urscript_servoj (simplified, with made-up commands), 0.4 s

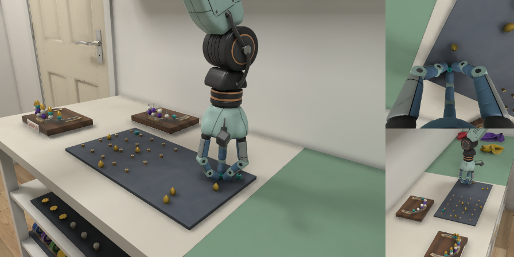R joints 16 42 100 4 30 -112, 480 -146 22, 1 0 -100, -4 100 0, 10, tips 0 -13 146, 11 6 145, -11 6 145. Torso joints 286. Base. Camera 57 -414 303, 72 60 -35, 65 -76 4
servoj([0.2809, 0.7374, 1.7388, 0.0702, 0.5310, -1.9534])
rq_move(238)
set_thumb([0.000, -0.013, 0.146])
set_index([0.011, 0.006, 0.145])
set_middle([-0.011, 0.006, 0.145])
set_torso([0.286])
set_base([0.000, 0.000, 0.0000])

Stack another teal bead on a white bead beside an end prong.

servoj([0.2600, 0.6912, 1.7442, 0.0607, 0.5726, -1.9410])
rq_move(255)
set_thumb([0.000, -0.012, 0.145])
set_index([0.009, 0.005, 0.145])
set_middle([-0.009, 0.005, 0.144])
set_base([0.000, 0.000, -0.0001])
